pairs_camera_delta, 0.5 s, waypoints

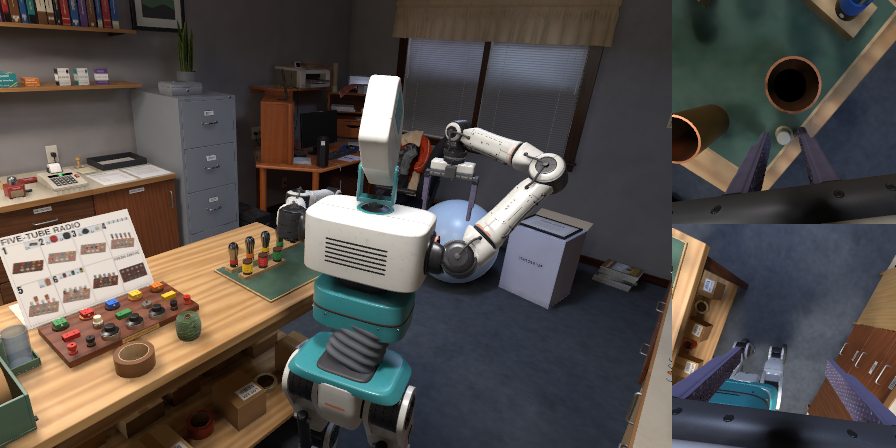R 350 -37 1422, -5 93 37, 91 20 -36, 128. L -29 116 1985, -6 93 37, -10 -37 92, 42. Base. Camera 884, 5 -93 -37

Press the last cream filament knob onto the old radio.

R: position x=+0 y=+0 z=+0 | L: position x=+0 y=+5 z=+2 rotation rx=+0.2 ry=+0.0 rz=+0.0 grip=-40 | base forward=+0 left=+0 turn_left=+0.0
